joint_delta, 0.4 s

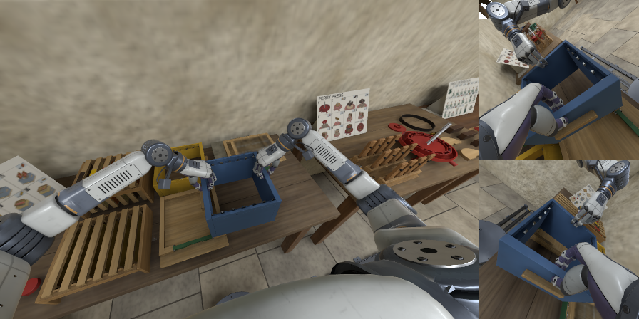R joints 32 46 -25 99 88 -89 -58, 490 -246 230, 0 0 -100, 4 100 0, 13, tips 15 34 124, 23 62 126, 7 62 125, -10 42 56, -22 41 51. L joints 65 30 -74 95 89 -63 -35, 500 1 231, 0 -1 -100, 4 100 -1, 13, tips 17 -32 124, 23 -60 125, 5 -60 125, -10 -42 56, -22 -42 51. Torso joints 790. Base. Head -17 46. Camera 129 -24 742, 66 -21 -72, -30 -96 0

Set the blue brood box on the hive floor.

R554396424520424510598487t505537480i497478491m498480490r500500501l500500500 L480633531538565483411487t500461479i497521491m500517491r500500500l501501501 T501 B500500500 E500500
